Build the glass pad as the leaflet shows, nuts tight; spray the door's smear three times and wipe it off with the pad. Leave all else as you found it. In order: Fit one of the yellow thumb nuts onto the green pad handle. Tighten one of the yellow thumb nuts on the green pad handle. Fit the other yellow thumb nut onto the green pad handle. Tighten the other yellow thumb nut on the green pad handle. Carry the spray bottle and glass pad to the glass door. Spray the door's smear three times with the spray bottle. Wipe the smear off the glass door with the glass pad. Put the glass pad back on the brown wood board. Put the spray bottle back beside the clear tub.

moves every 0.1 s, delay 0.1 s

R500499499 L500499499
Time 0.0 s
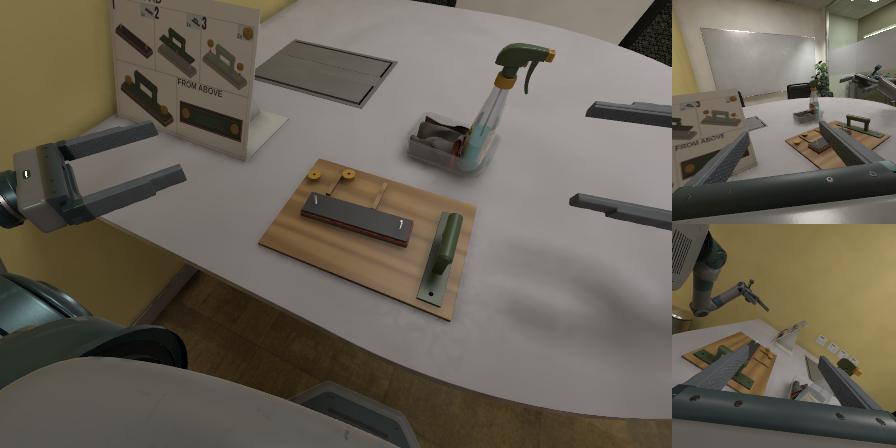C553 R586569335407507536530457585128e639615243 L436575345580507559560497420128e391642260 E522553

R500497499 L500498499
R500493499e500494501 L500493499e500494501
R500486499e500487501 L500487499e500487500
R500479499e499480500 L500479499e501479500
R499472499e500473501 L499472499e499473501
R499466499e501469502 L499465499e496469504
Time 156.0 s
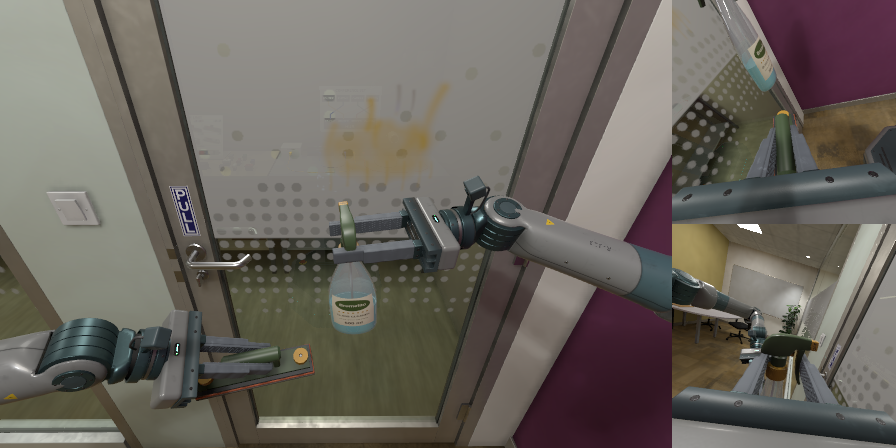C530 R499565351401507492491485598052e635573309 L470618341576553538520536409024e345576275 E500530

L503418532536515512500
L503418532536515513500
L502418532536514514500e508468518
R501498499500501500500 L502417532536513514500e508469518
L502417531536513515500e509467517
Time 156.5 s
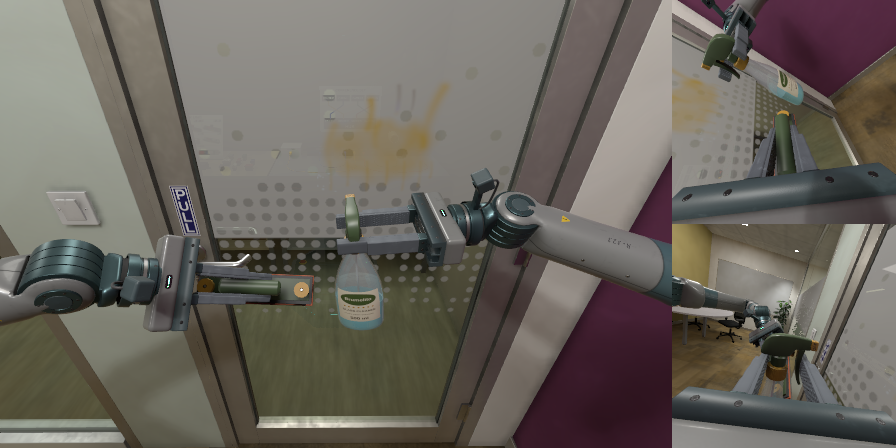C530 R501563353400509498497487599052e638569306 L471587354576547546494575434024e346563281 E500530

L502417531536512515500
L502419531535511516500
L502423529534510516500
L502431526530509514500
L501441522526508512500
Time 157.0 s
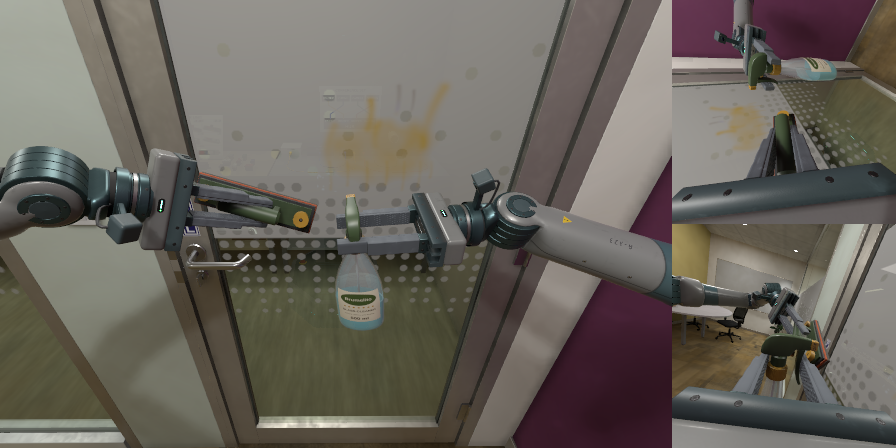C530 R501563353400508499498487599052e638569306 L472557366575539554469592476024e350552287 E500530

L501454516520506509500e510482511
L501467511514504507500e507486508
L500479506509502504500
hold
hold
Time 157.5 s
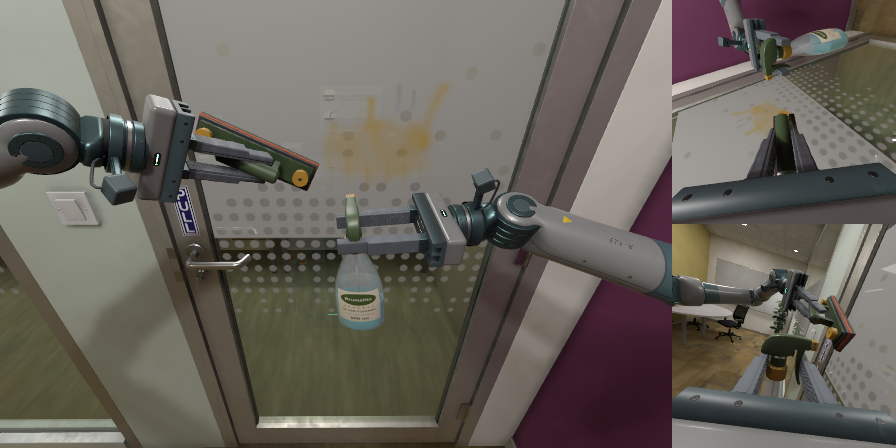C530 R501563353400508499498487599052e638569306 L472542372574535557458591499024e353545291 E500530

hold
hold
R500499498500500500490
R500499498500500500490
R500499499500500500490
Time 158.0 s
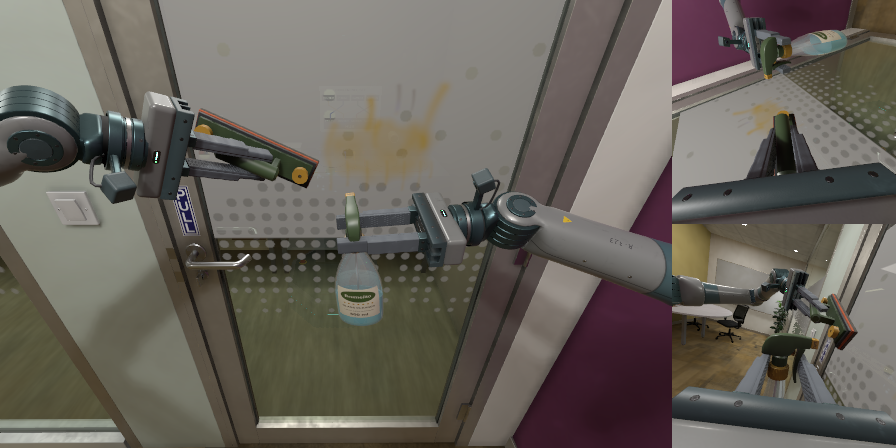C530 R501563353400508499498487599046e638569306 L472542372574534557458591500024e353545291 E500530

R500499498500500500490
R500498498500500500490
R501498498501500500490
R501498499501500500490
R501498499501500500490
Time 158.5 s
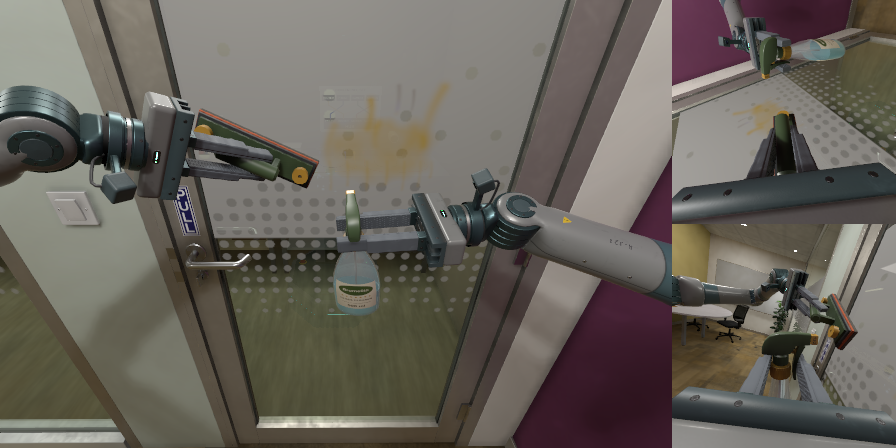C530 R501563353400508499498488599042e638569306 L472542372574535557458591500024e353545291 E500530

hold
hold
hold
R506501498500500500510
R514503498499500500509
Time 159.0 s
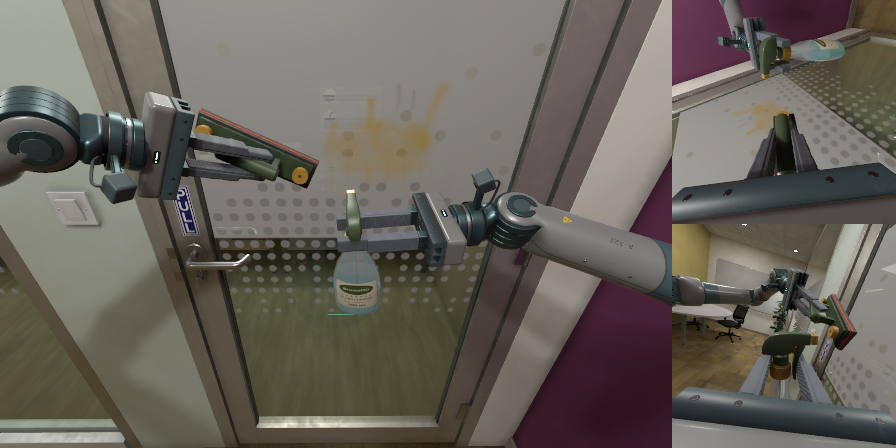C530 R501563353400508499498487599048e638569306 L472542372574535557458591500024e353545291 E500530

R528505498
R541506499498501500500e521505475
R550508499498501500497e524505470
R552509499498501500500
R544508498498501500500
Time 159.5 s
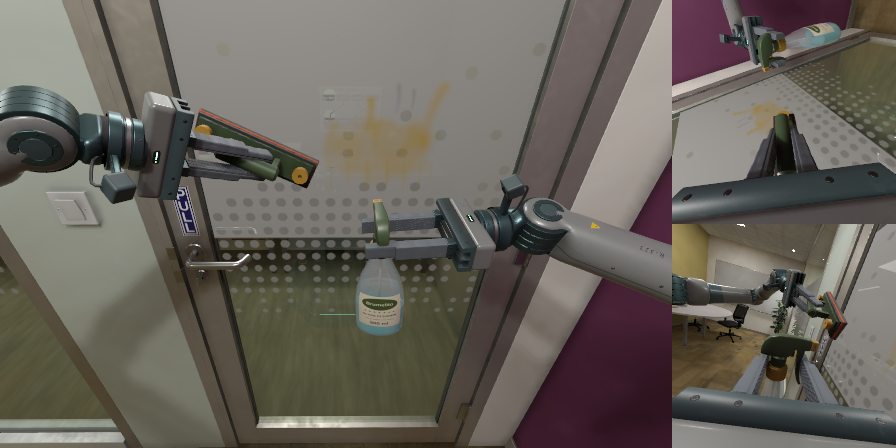C530 R514566353400508500499490599052e644570299 L472542372574535557458591500024e353545291 E500530

R533506498
R520503498
hold
hold
hold
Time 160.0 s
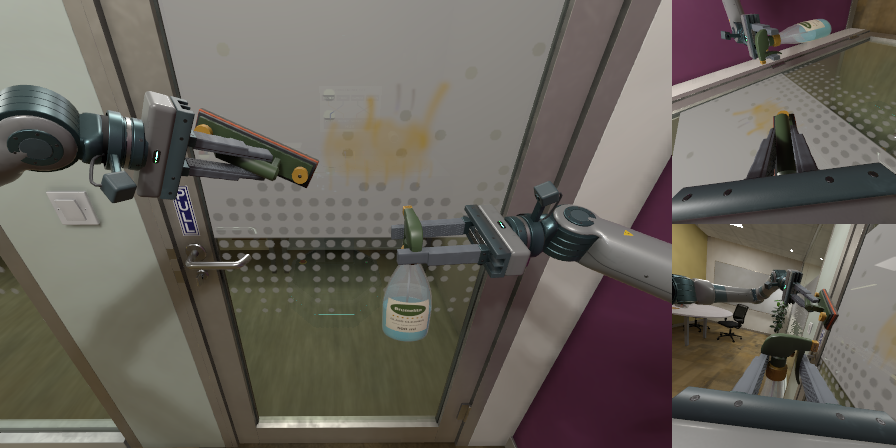C530 R524568353400508500500491600052e650572291 L472541372574535557458591500024e353545291 E500530

hold
R500498499500500500490
R500498499500500500490
R500499499500500500490
R500499498500500500490
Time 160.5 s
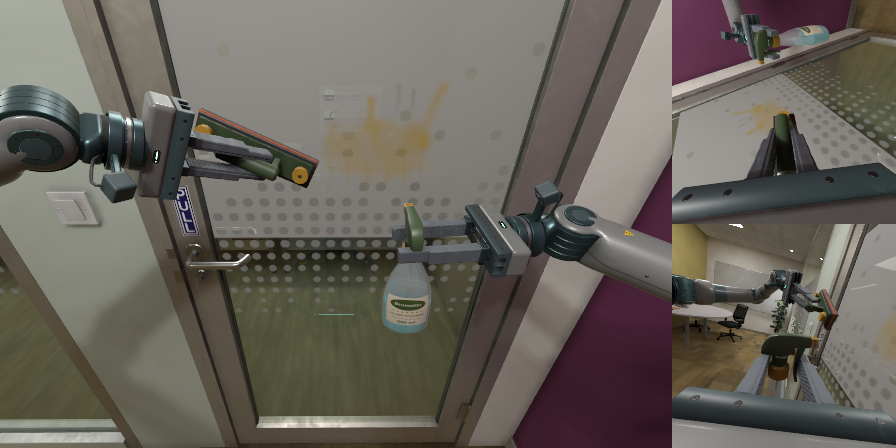C530 R524568353400508500500491600045e650572291 L472541372574535557458591500024e353545291 E500530

R500499498500500500490
R500498498500500500490
R500498499500500500490
R500498499500500500490
hold
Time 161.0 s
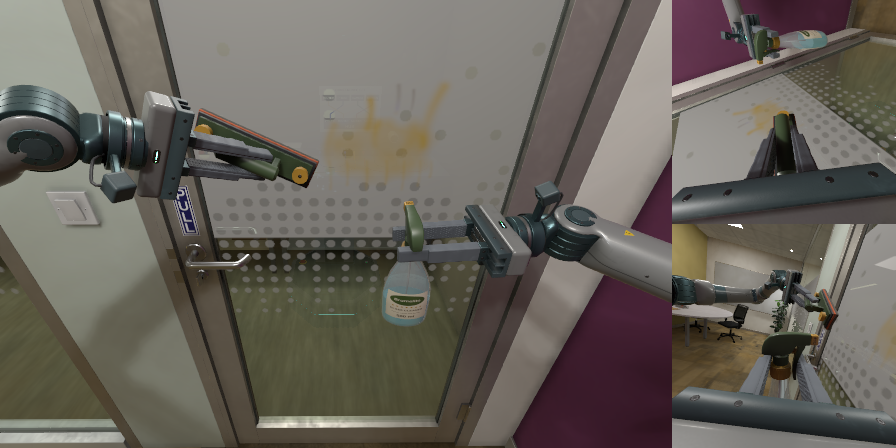C530 R524568353400508500500492600042e650572291 L472541372574535557458591500024e353545291 E500530

hold
hold
hold
hold
R499498499
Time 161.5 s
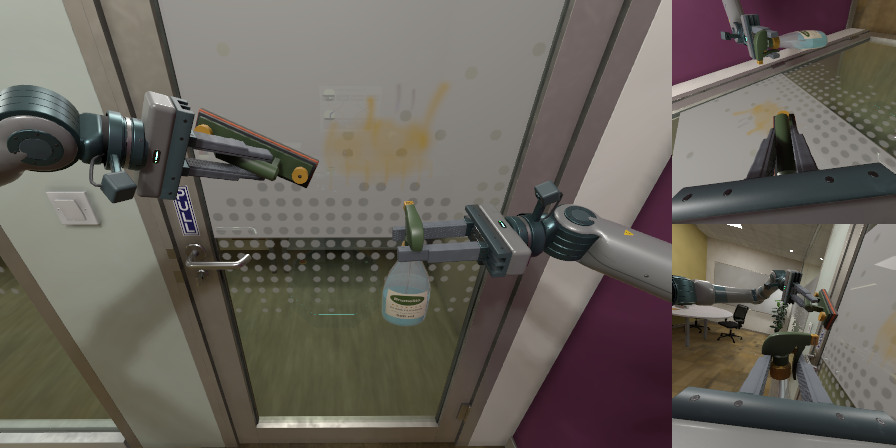C530 R524568353400508500500492600042e650572291 L472541372574535557458591500024e353545291 E500530

hold
hold
R505497499502499500510
R512495499502498500509
R523491500503496500500
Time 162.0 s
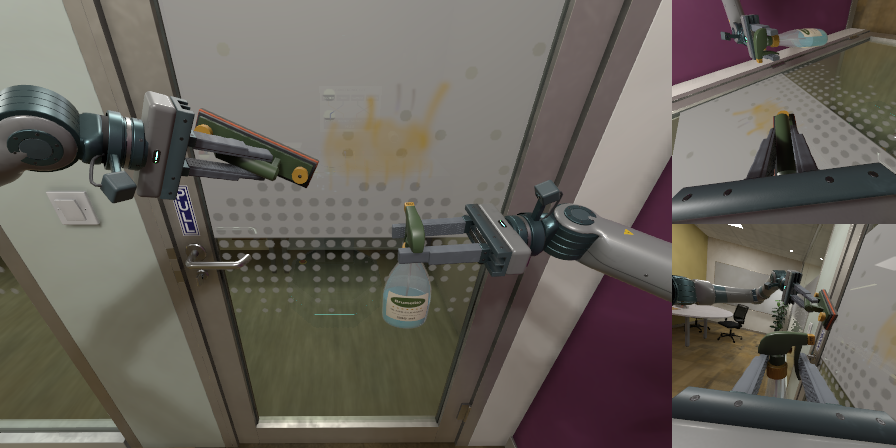C530 R525567353400508500499491600053e650572291 L472541372574535557458591500024e353545291 E500530

R533488500504493500497
R541485501506492500500
R546483502506491501500e502494498
R546483502506491501500
R545483502506491501500
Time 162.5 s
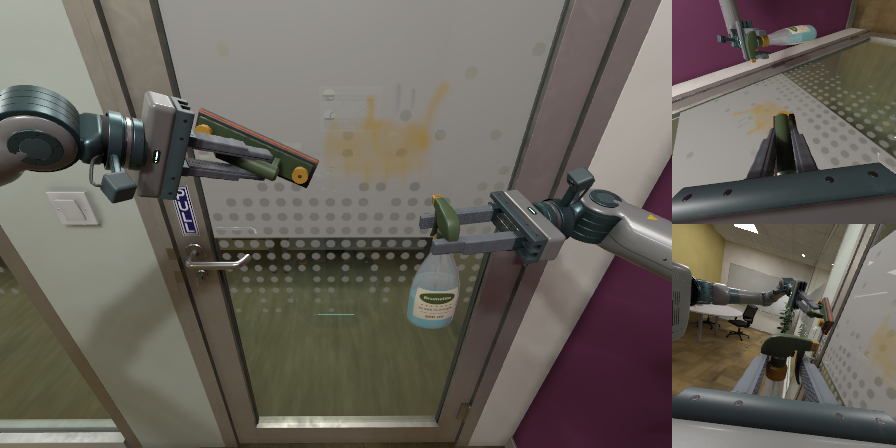C530 R538563354401508492491485598052e651571289 L472541372574535557458591500024e353545291 E500530

R537485501506492501500
R528488500504494501500
R516492499
hold
R502497498501499500500
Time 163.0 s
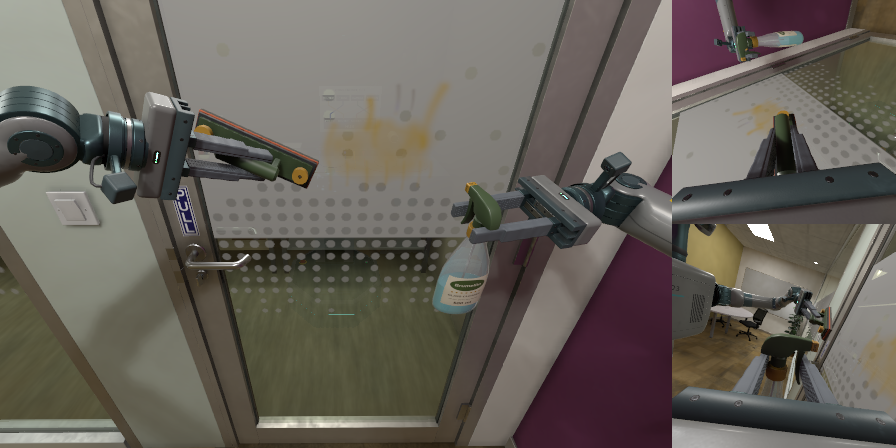C530 R551559355402508484483480596052e651569289 L472542372574535557458591500024e353545291 E500530

hold
hold
R500499499
R500499499500500500490
R500499499500500500490
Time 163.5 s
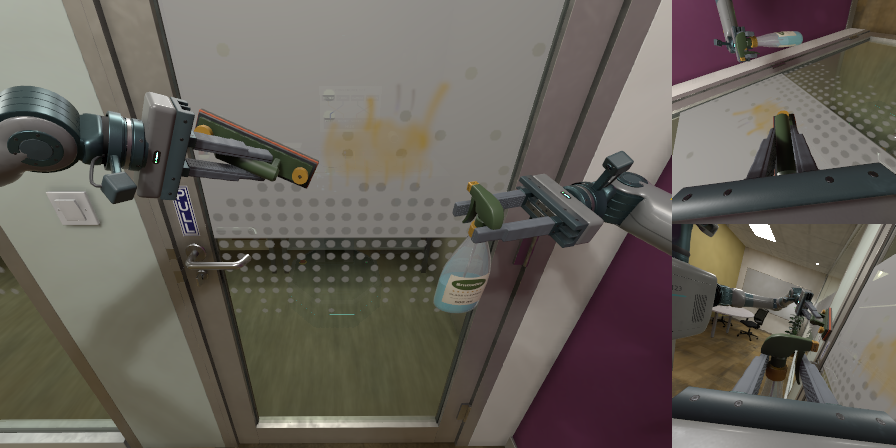C530 R551559355402508483482480596052e651569289 L472542372574535557458591500024e353545291 E500530

R500499498500500500490
R499498498501500500490
R499498498501500500490
R499498499501500500490
R500498499500500500490
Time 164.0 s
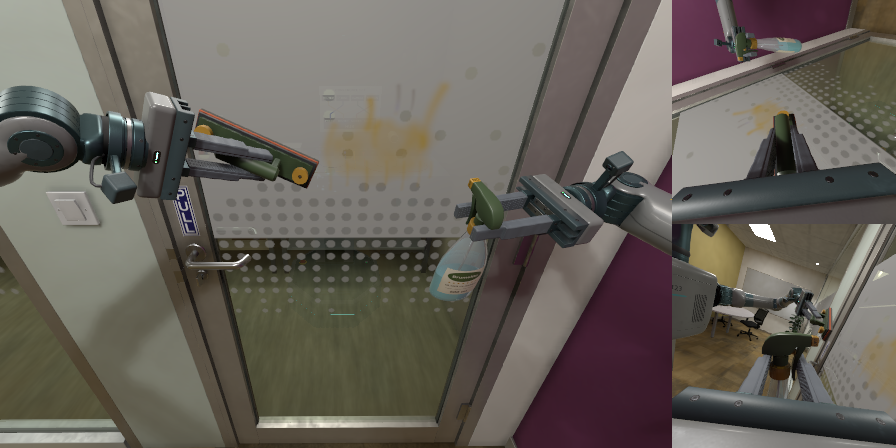C530 R551559355402508483482480596043e651569289 L472542372574535557458591500024e353545291 E500530

R500499499500500500490
hold
hold
hold
R498496502500502498510 L501500499
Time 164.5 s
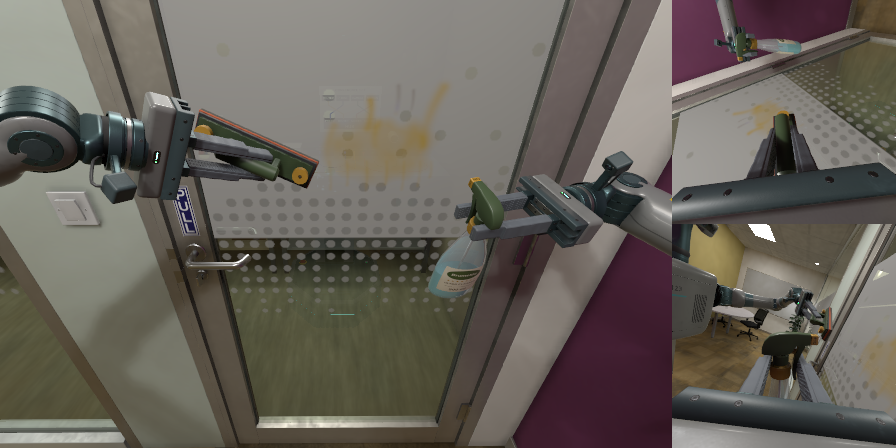C530 R551559355402508483482480596042e651569289 L472542372574535557458591500024e353545291 E500530

R496492507500504496509 L503502500
R492486515500509492500 L508508504
R489480522499514488497 L514515509
R487475530498519485500 L522526517
R486471535498522482500 L530535522
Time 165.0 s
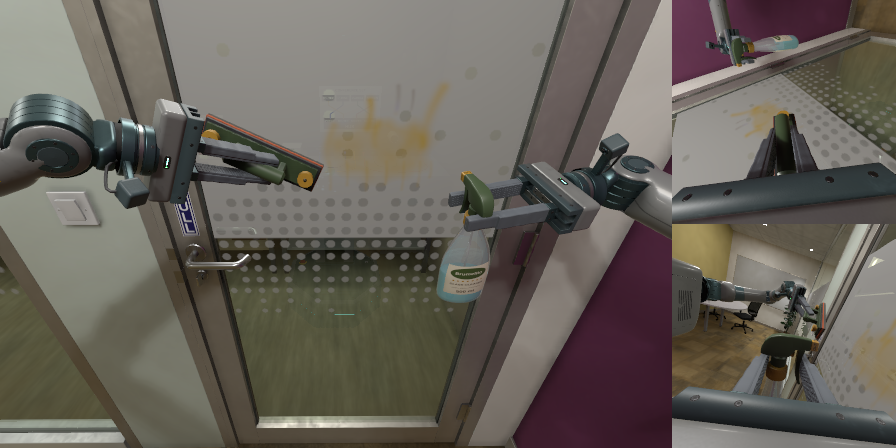C530 R549556360402517493490482598052e651566290 L475545374574535557458591500024e354546293 E500530

R486470537498523483500e493454510 L536542527501499500500
R488471534499521484500e491456511 L540545529
R490476527499517488500e492463508 L542547530
R494482519500513491500e492473508 L542548530
R496488510500508494500 L542548530
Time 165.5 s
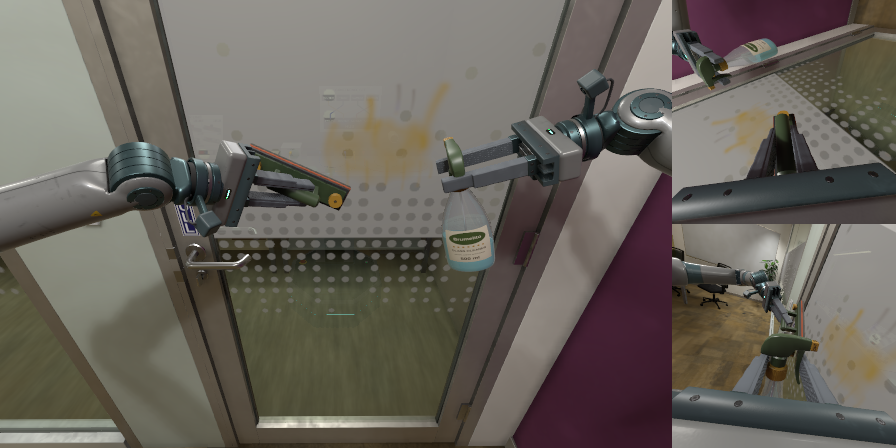C530 R544546373408537517512485598052e649550293 L489561385574535558458591500024e364553306 E500530

L541547530
R499496501 L536541528
L529533526
L520523522500499500500
L512514518
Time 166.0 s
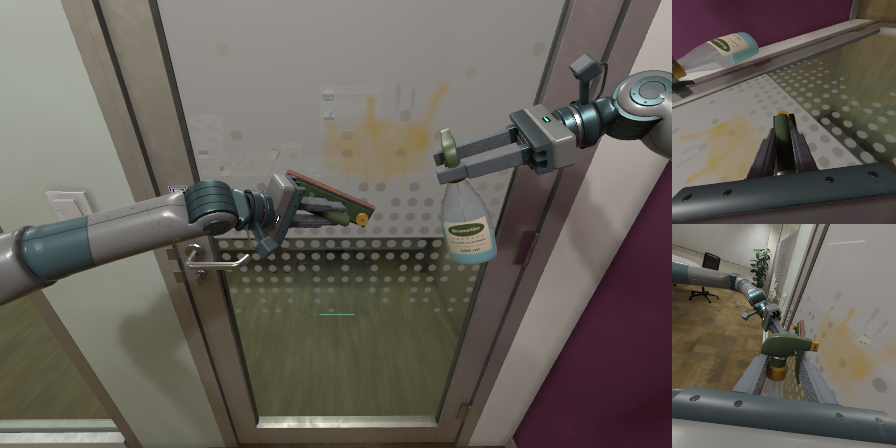C530 R543544375411540522516484597052e648546294 L503578397574534558458591500024e377564318 E500530

L506506515
L501501512
L500499508e507494505
L499498506
hold
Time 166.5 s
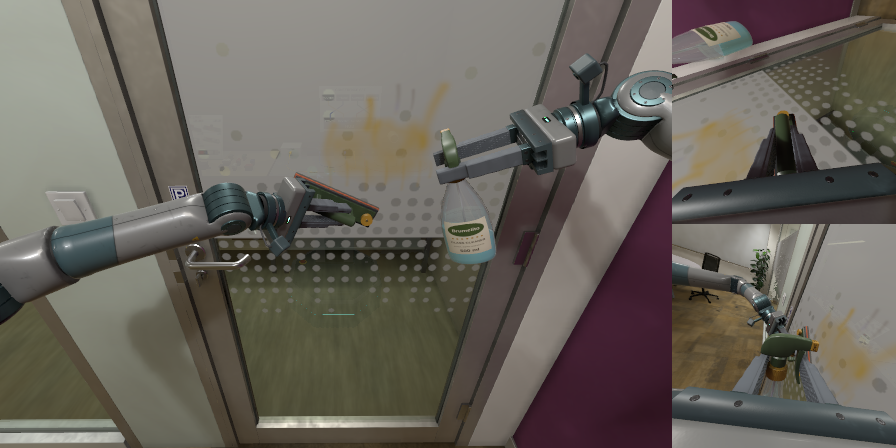C530 R543544375411540522517484597052e648546294 L506581403574535558458591499024e382566321 E500530

hold
hold
hold
hold
hold
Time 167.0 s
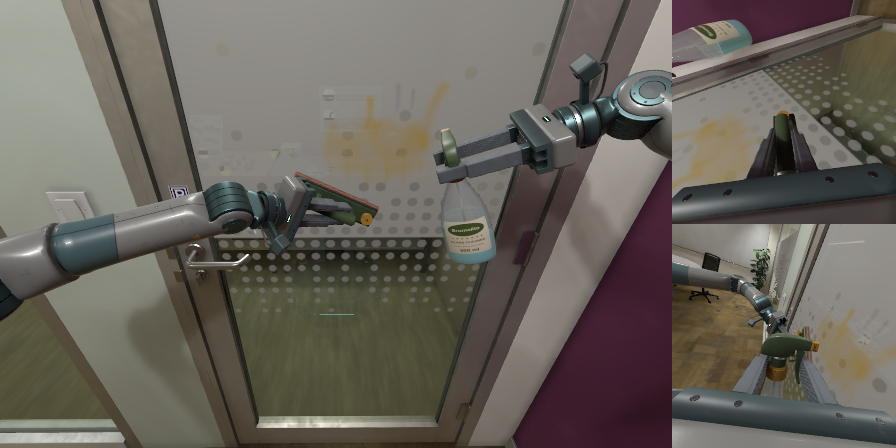C530 R543544375411540522516484597052e648546294 L506581403574535558458591499024e382565322 E500530

hold
hold
hold
L502491500
L507482500
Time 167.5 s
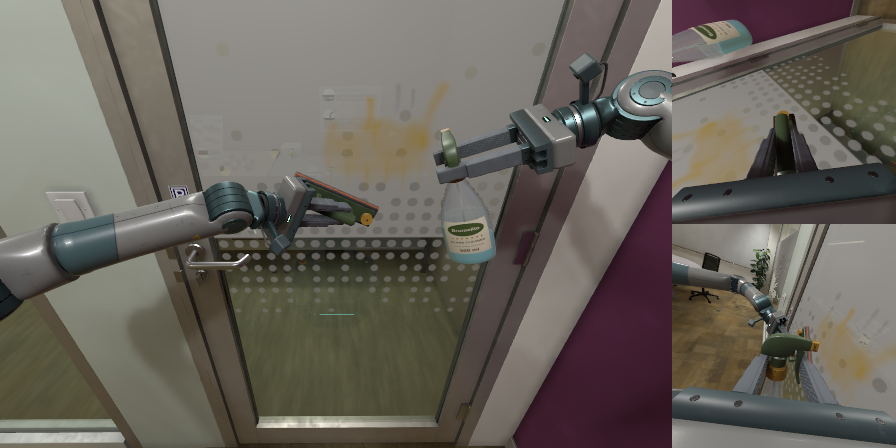C530 R543544375411540522516484597052e648546294 L506581403574535558458591499024e382565322 E500530

L514465501
L521451501
L527438501
R499499499 L530431501
L532428501e532454514
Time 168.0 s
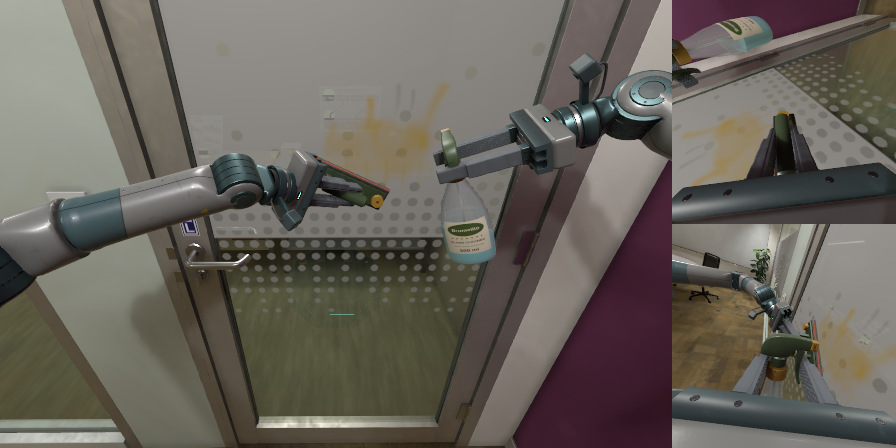C530 R543544375411540522516484597052e648546294 L512567403574535558458591499024e387558325 E500530

L532427502e534451512
L532426502
L532425502
L532425502
L532426502
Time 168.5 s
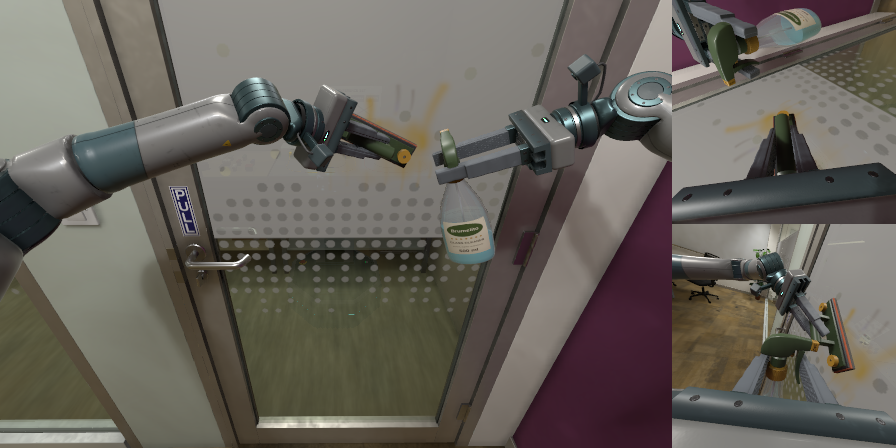C530 R543544376411540522516484597052e648546295 L525540404574535558458591499024e399540330 E500530

L532426503
L532426503
L531428503
L528433503
L520452503
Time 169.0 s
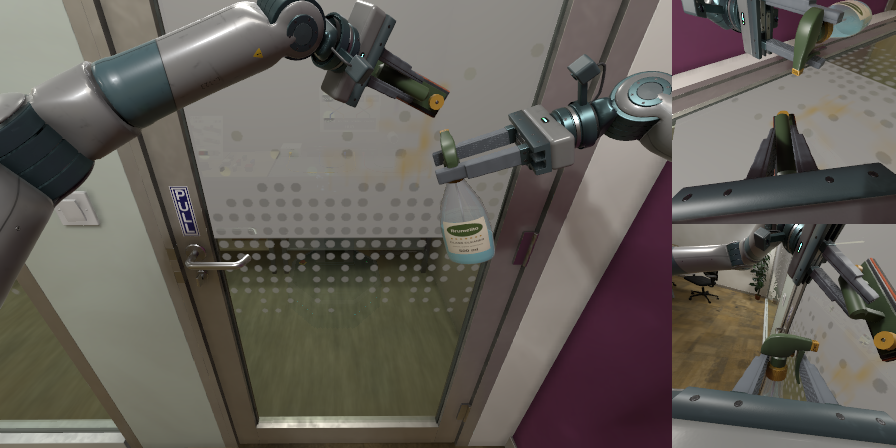C530 R543544376411540522517484597052e647546295 L538513404574535558457590499024e415524331 E500530

L508476503
L493508503
L479535503e475521503
L469556503
L464567503
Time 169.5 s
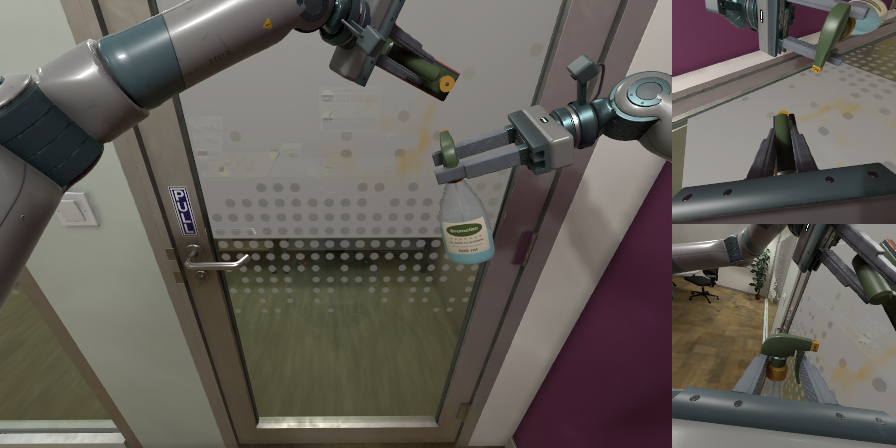C530 R543544376411540522517484597052e647546295 L539510404574534558458591500024e420519330 E500530

L463572503
L464573503
L464574503
L464574503
L464574503e464546493
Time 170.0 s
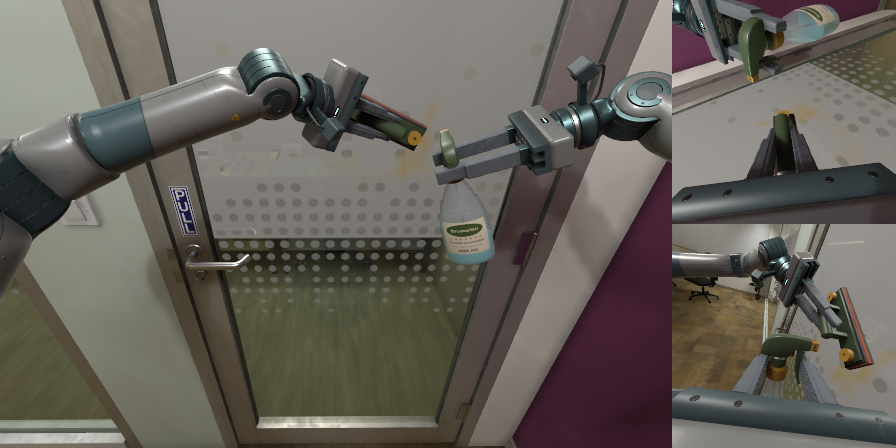C530 R543544376411540522516484597052e647546295 L526536404574534558458591500024e404535331 E500530

L463574503
L463574503
L464574503
L468572503
L475570503
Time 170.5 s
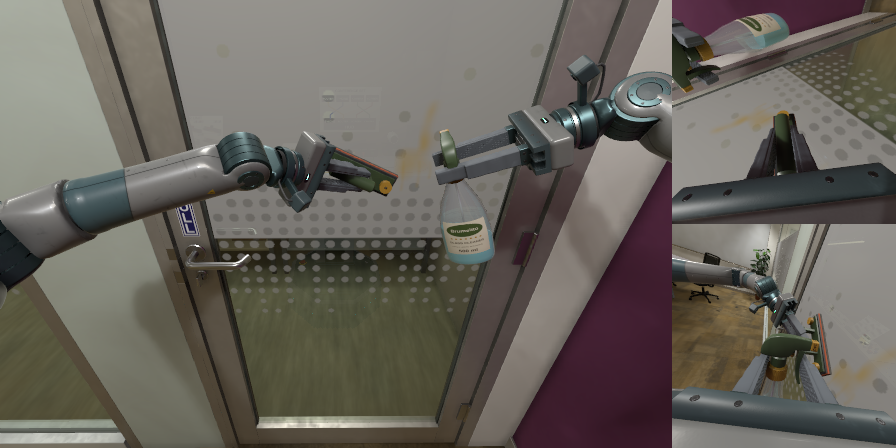C530 R543544376411540522516484597052e647546295 L514563404574534558458591500024e390553327 E500530

L494563503
L514556503
L535547503e530534513
L548539503e541531517
L547529503
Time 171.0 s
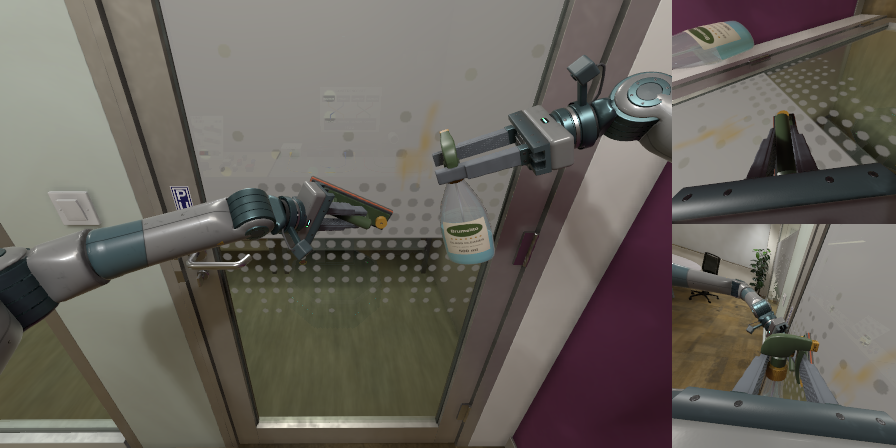C530 R543544376411540522516484597052e648546295 L516585404574534558458591500024e390569326 E500530

L539521503
L524512503
hold
hold
hold
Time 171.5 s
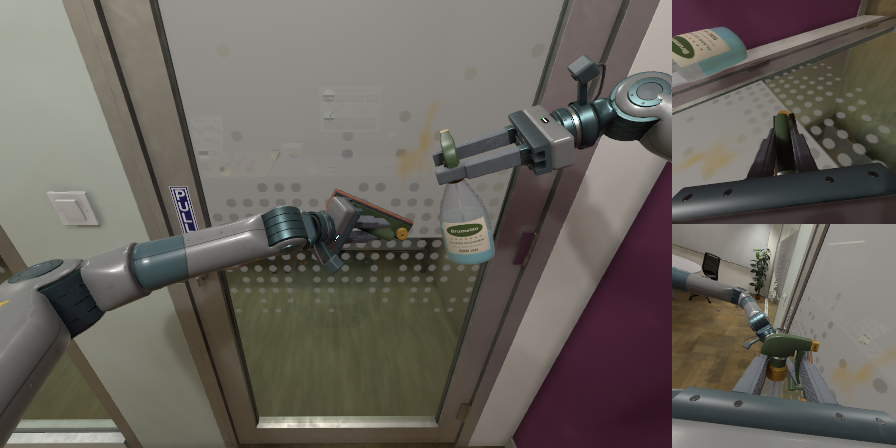C530 R543544376411540522516484597052e647546295 L528591404573534559458591500024e401577330 E500530

hold
hold
L504494503
L509484503
L517467503
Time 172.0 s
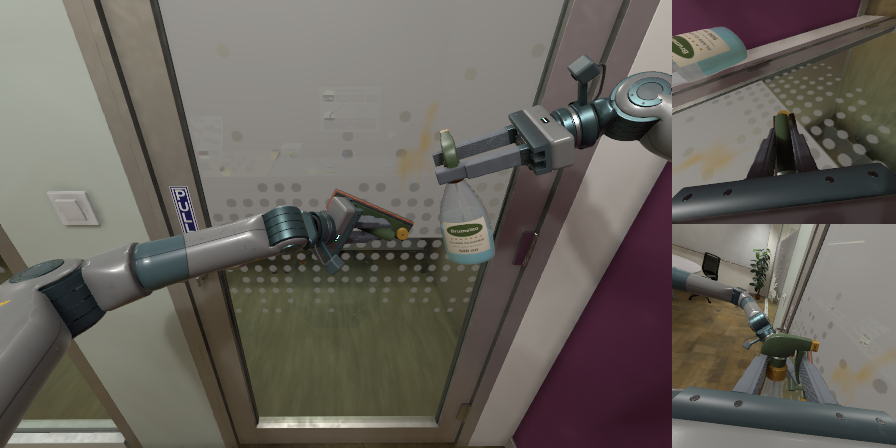C530 R543544376411540522516484597052e648546295 L528591404573534559458591500024e401577330 E500530

L523449503
L528436503
L530429503
Re498500503 L532426503e534444512
L532424503
